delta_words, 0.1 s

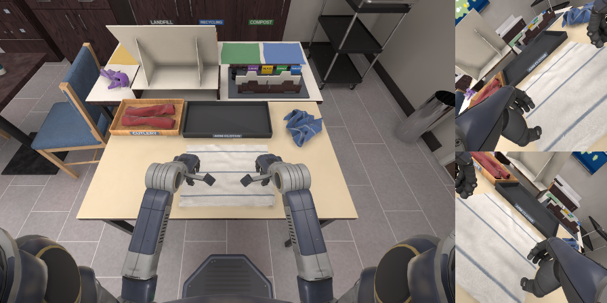R 121 629 317, 0 100 0, -14 0 99, 38, tips 15 21 125, 21 74 126, 4 74 126, -13 74 122, -28 76 110. L -120 629 318, 0 100 0, -13 0 -99, 38, tips 15 -20 124, 21 -73 125, 4 -73 125, -13 -74 122, -27 -76 109. Base. Head 0 56. Camera 707, 0 83 56, 100 0 0

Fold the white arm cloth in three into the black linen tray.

R down 1 away 1 tipaway 0 close 1t500500500m500500500r500500500l500500500 L down 1 away 1 tipaway 0 open 1t500501500i500500500r500500500l500500500 B500500500
